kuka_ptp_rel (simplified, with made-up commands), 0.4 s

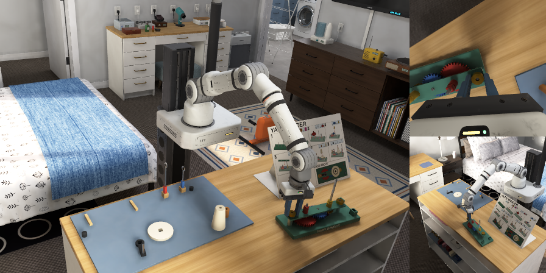R joints 2 57 69 0 54 20, 738 -25 940, 0 0 -100, -38 -93 0, 29. Torso joints 594. Base. Camera 1436 -959 1811, -71 52 -47, 56 83 8

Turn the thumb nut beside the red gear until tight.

PTP_REL {A1 -0.03, A2 -0.06, A3 -0.14, A4 -0.04, A5 0.20, A6 0.05}
GRIP(35.3)
